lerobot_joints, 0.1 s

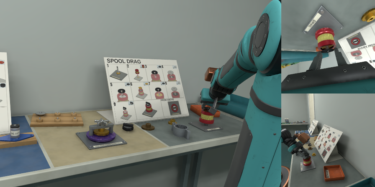R joints 32 -19 130 11 20 -14, 529 -277 97, 68 -35 -65, 46 89 1, 40. Camera -346 477 376, 88 -42 -22, -41 -91 10
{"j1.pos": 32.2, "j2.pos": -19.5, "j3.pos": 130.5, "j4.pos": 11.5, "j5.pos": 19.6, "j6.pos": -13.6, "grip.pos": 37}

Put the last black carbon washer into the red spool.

{"j1.pos": 32.2, "j2.pos": -19.3, "j3.pos": 130.8, "j4.pos": 11.7, "j5.pos": 19.2, "j6.pos": -13.8, "grip.pos": 1}
